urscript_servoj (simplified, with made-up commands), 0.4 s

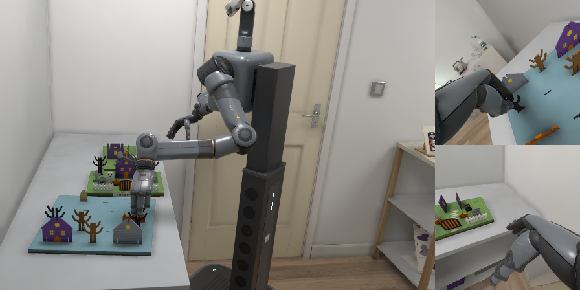R joints 26 72 -59 114 -135 27 -108, 430 -109 78, -10 52 -85, 99 2 -10, 96, tips 17 -13 122, 29 106 123, 6 107 125, -18 107 121. L joints -47 16 39 113 2 -84 89, 26 664 92, -3 2 -100, 58 -81 -3, 0, tips 16 -41 123, 24 -54 125, 6 -54 124, -13 -41 59. Torso joints 808. Base. Camera -810 1639 764, 47 -82 -32, -85 -52 9
right: servoj([0.4525, 1.2493, -1.0301, 1.9943, -2.3563, 0.4687, -1.8799])
right: rq_move(0)
right: set_thumb([0.017, -0.013, 0.122])
right: set_index([0.029, 0.106, 0.123])
right: set_middle([0.006, 0.107, 0.125])
right: set_ring([-0.018, 0.107, 0.121])
left: servoj([-0.8199, 0.2739, 0.6742, 1.9733, 0.0346, -1.4693, 1.5619])
left: rq_move(255)
left: set_thumb([0.016, -0.041, 0.123])
left: set_index([0.024, -0.054, 0.125])
left: set_middle([0.006, -0.054, 0.124])
left: set_ring([-0.013, -0.041, 0.059])
set_torso([0.808])
set_base([0.000, 0.000, 0.0000])

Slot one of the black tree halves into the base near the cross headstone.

right: servoj([0.4540, 1.2483, -1.0309, 1.9928, -2.3549, 0.4692, -1.8809])
left: servoj([-0.8059, 0.3444, 0.6888, 2.1145, 0.0813, -1.6240, 1.5325])
left: set_thumb([0.022, -0.068, 0.110])
left: set_index([0.023, -0.038, 0.117])
left: set_middle([0.006, -0.041, 0.117])
left: set_ring([-0.013, -0.042, 0.058])
set_base([0.000, 0.000, 0.0001])
